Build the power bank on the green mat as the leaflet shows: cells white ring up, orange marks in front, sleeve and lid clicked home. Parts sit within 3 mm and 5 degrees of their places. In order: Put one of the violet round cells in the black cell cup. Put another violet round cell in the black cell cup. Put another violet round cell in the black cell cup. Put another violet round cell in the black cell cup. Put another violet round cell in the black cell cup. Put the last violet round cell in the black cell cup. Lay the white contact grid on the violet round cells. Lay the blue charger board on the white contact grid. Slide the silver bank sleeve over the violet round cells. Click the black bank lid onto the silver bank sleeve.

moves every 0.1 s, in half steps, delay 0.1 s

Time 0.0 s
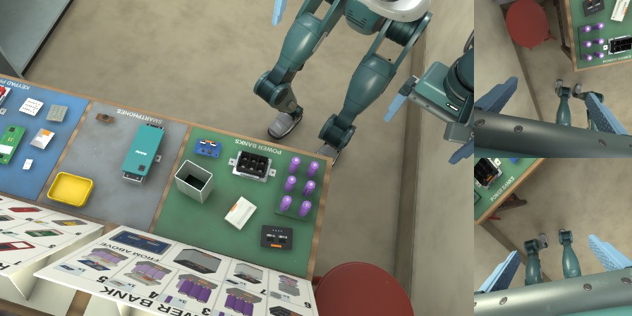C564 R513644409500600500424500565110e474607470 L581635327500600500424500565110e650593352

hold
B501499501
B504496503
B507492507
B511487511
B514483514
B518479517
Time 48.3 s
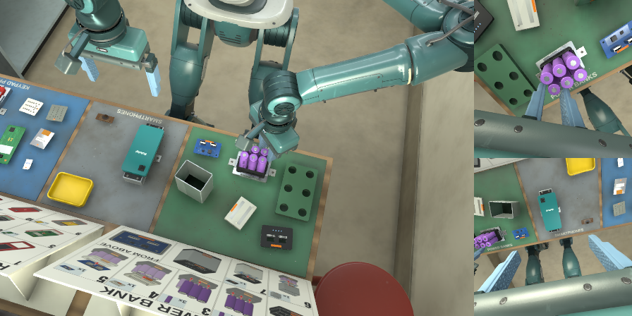C564 R453644357500600500404500527110e391607396 L524687347499600499451500587024e594608356

L489482480500488500504
L482492467500464500500
L478498457500438500513
L478500457500422500500
L482500463500416500509e471492487
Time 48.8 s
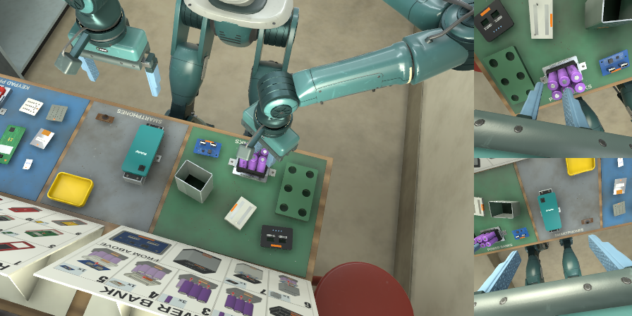C564 R453644357500600500404500527110e391607396 L521683340500600499430501572037e591606355

L485500469500414500500
L485500469500414500509
L485500471502414502500
L485500471500414502509
L485500469500414500500
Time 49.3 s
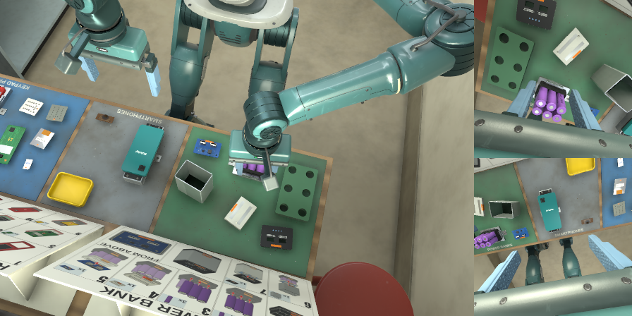C564 R453644357500600500404500527110e391607396 L516683330501600500400501493059e583606351

L482500467500416500513e476498491
L480500461500414502500e467494489
L478500457500418502506
L480500461500442500500
L482500467500466500500
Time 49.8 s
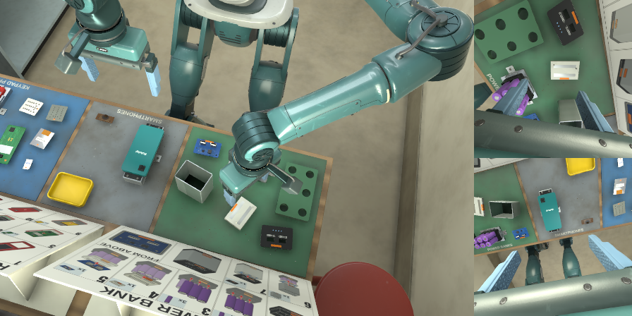C564 R453644357500600500404500527110e391607396 L512683321500600501429501430078e577606349

L489500480
L496500492500496500500
hold
hold
L504514498498500502500
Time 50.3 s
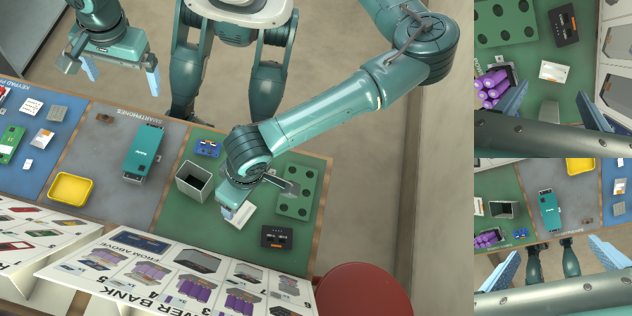C564 R453644357500600500404500527110e391607396 L509683317500600501441501420078e573607348

L508532496
L506552496
L502564498
L500566500
L500558500
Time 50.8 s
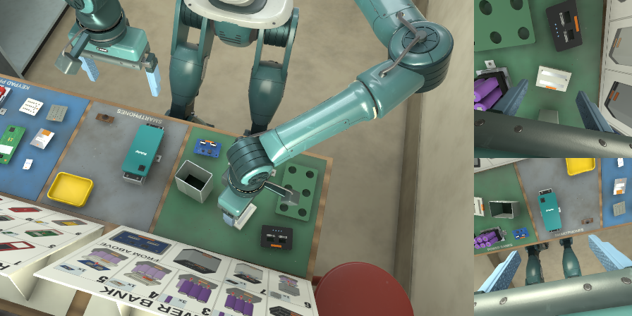C564 R453644357500600500404500527110e391607396 L510694316500600500441500420078e572613347

L500544500
L500528502
L500516500
L500510500498500500477
hold
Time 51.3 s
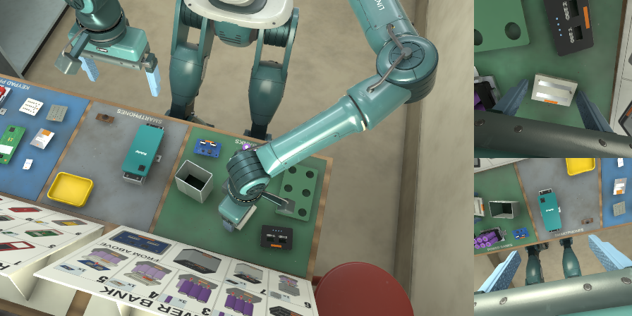C564 R453644357500600500404500527110e391607396 L510703316499600500441500420078e571617346

hold
hold
hold
hold
L500498500
L500482500
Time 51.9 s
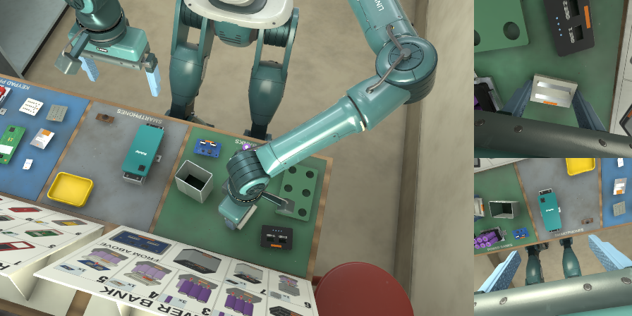C564 R453644357500600500404500527110e391607396 L510704316499600500441499420064e571617346

L500462500
L500436504
L502422510502504500500e518456507
L507422528502514500500e525450511
L512434545500530500500e535460514
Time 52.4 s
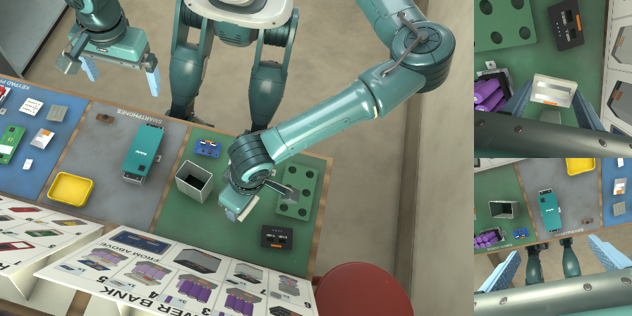C564 R453644357500600500404500527110e391607396 L511687319499600500437499422064e575608348

L512458549500550498500e531476513
L512480545500568498500e522490509
L510494542500576500500e522496509
L510498542500578500500
L512500545500578500500
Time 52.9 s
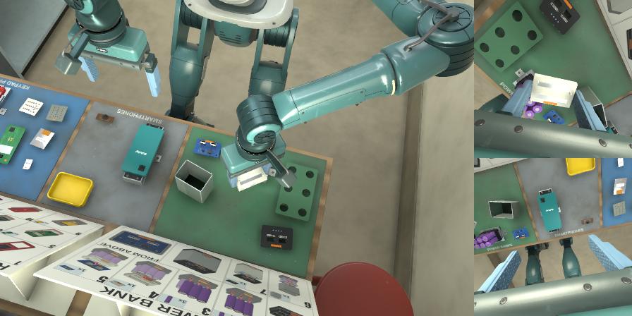C564 R453645357500600500404500527110e391607396 L513681330499600499406499465064e581605351

L512500547500576500500
L512500551502568500500
L512502549500554498500
L510508540500534500500
L505514524500514500500
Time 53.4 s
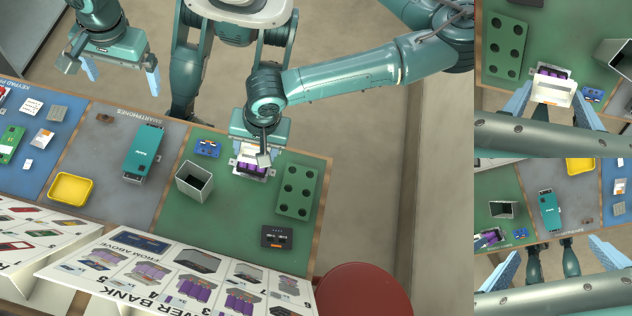C564 R453644357500600500404500527110e391607396 L517682344499600500403499526064e588606353

L502510510
L500504504
hold
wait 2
L500504498502500500500
L500510498
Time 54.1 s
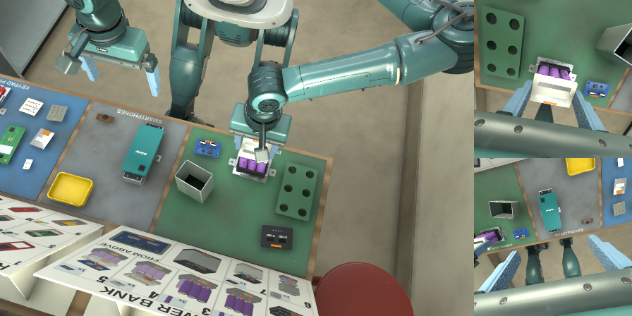C564 R453644357500600500404500527110e391607396 L517683345499600500404499527064e588606353

L500512500
L500512500
L500512500e496498498
L500512500
hold
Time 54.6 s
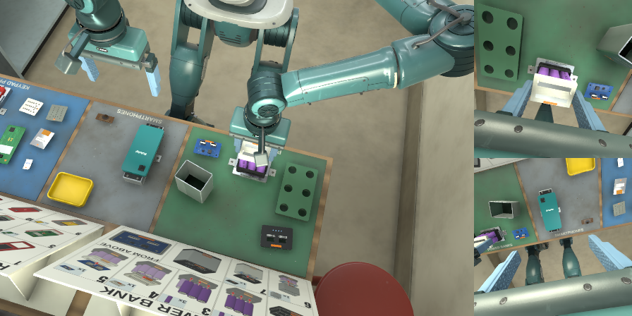C564 R453644357500600500404500527110e391607396 L517686345499600501404499527064e587607353

hold
hold
R496500500 L500504500502498500510
R492500502e494486508 L500500500502498500506
R486500503e489482515 L500484500500500500500
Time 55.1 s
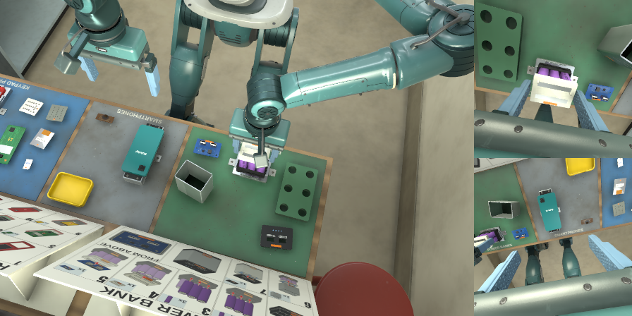C564 R452645357500600500404500527110e391607397 L517687345499600502403499526073e587607353

R482498505e487486517 L498468502
R478500507e483494519 L488468507
R474500507 L473474513500500500496
R476500505 L453486524500498500500
R478500505 L435496533500496500492
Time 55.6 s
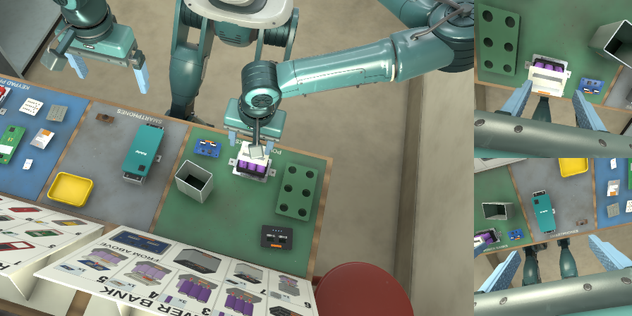C564 R446644359500600500404500527110e387605401 L512680348499600501403499526066e583604351

R484500505 L422500540500496500500
R488500503 L418500544500496500496
L428500539e423494486
L443502531500498502500
L463510520
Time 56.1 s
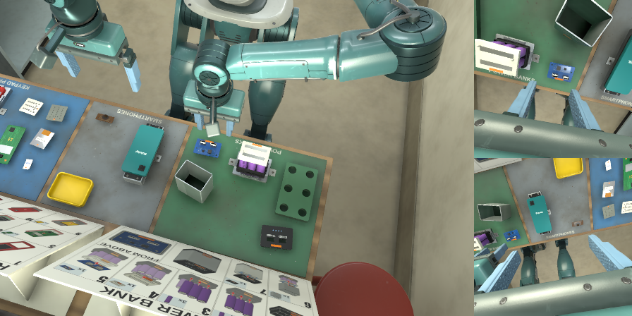C564 R444644360500600500404500527110e385605403 L494680357500600500403500523054e566603347

L480518511
L492512504500500500500
hold
L500500500
hold
L502504500
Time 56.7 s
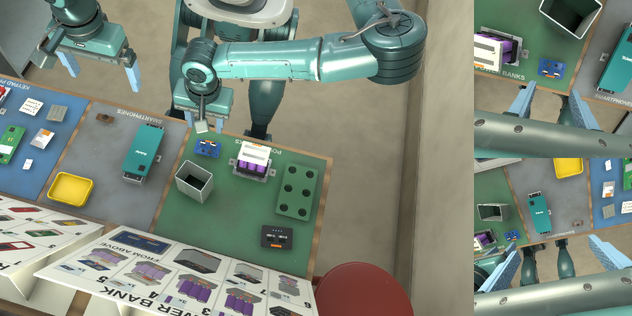C564 R444644360500600500404500527110e385605403 L490683359500600500403500523054e560604346

L506520496
L508538494
L506558496
L502570498
L500564500
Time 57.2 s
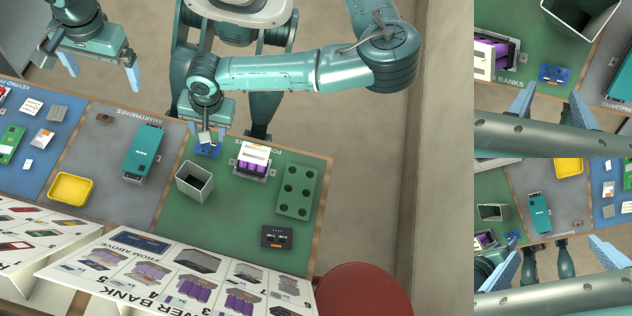C564 R444644360500600500404500527110e385605403 L491692358500600501403500523054e560609345

L500546500
L500526500
L500514500
L500506500
hold
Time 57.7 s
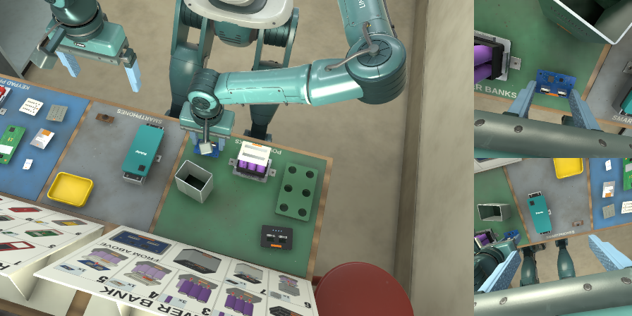C564 R444644360500600500404500527110e385605403 L491701358500600501403499523054e558615345

hold
L500500500500500500480
hold
hold
hold
hold
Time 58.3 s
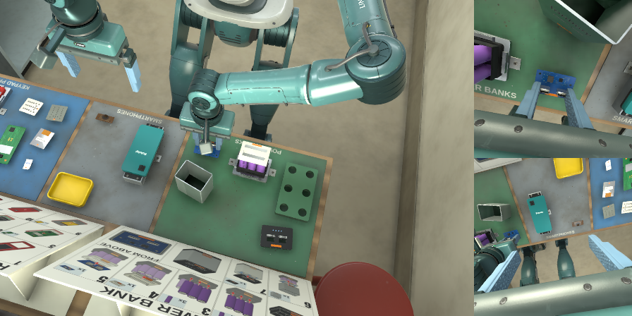C564 R444644360500600500404500527110e385605403 L491701358500600501403499523040e558615345

hold
L500496500
L500480500500500500490
L502460500
L504436500e514458503
L510418496e522446507
L531418487
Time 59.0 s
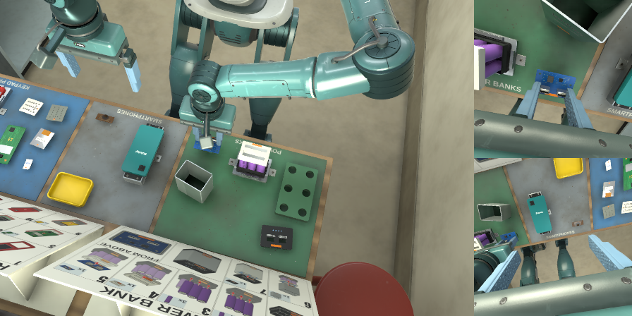C564 R444644359500600500404500527110e385605403 L492693358499600500403499523040e560610345

L555430475500502498500
L577456466500504498500
L586480462500506500500
L582496464
L567502471500502498500
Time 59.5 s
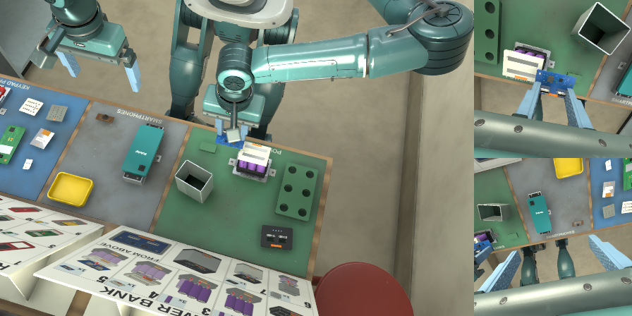C564 R444644359500600500404500527110e385605403 L509678351499600500403499526040e583603352

L545510480500502498500
L526514489
L510510496
hold
L500500500
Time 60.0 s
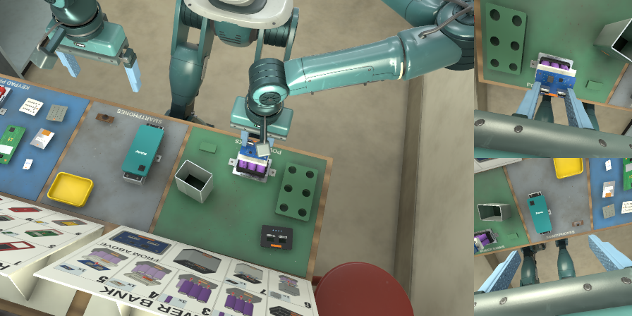C564 R444644359500600500404500527110e385605403 L518680347499600501404499527040e589605354

Le496492500
hold
hold
L500502500
L500506500
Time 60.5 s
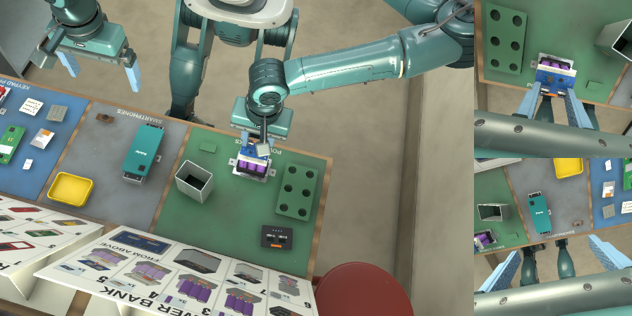C564 R444644360500600500404500527110e385605403 L518680347500600500404500527040e589604354

L500508500
L500510500
L500512500498500500500
L500512500
L500510500
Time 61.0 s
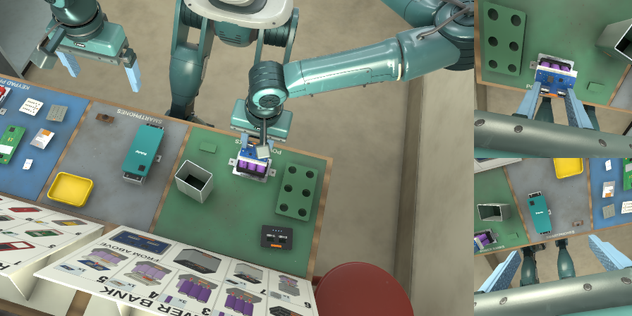C564 R444644359500600500404500527110e385605403 L518683347499600500404500527040e588605353

hold
L500502500
hold
hold
hold
hold
